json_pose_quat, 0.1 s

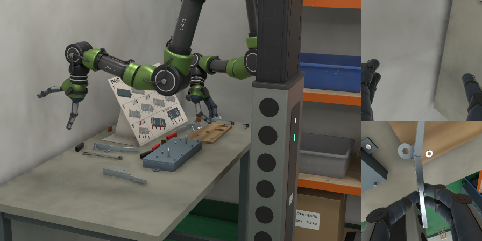R 221 -261 906, -44 0 -90, -32 -93 16, 1, tips 0 -10 144, 12 8 146, -12 8 146. L 622 221 1022, 71 0 -71, -71 0 -71, 126, tips 0 75 145, 12 -74 147, -12 -74 147. Base. Camera -557 1832 1549, 38 -88 -28, -92 -40 0
{"right": {"position": [0.221, -0.261, 0.906], "rotation": [0.041, 0.957, -0.177, -0.224], "gripper": 0.001, "thumb": [0.000, -0.010, 0.144], "index": [0.012, 0.008, 0.146], "middle": [-0.012, 0.008, 0.146]}, "left": {"position": [0.622, 0.221, 1.022], "rotation": [0.271, -0.653, 0.654, -0.268], "gripper": 0.126, "thumb": [0.000, 0.075, 0.145], "index": [0.012, -0.074, 0.147], "middle": [-0.012, -0.074, 0.147]}, "base": [0.000, 0.000, 0.000]}

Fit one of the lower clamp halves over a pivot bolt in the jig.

{"right": {"position": [0.220, -0.215, 0.904], "rotation": [0.078, 0.986, -0.045, -0.141], "gripper": 0.000, "thumb": [0.000, 0.023, 0.122], "index": [0.012, -0.018, 0.130], "middle": [-0.012, -0.019, 0.130]}, "left": {"position": [0.621, 0.221, 1.022]}}
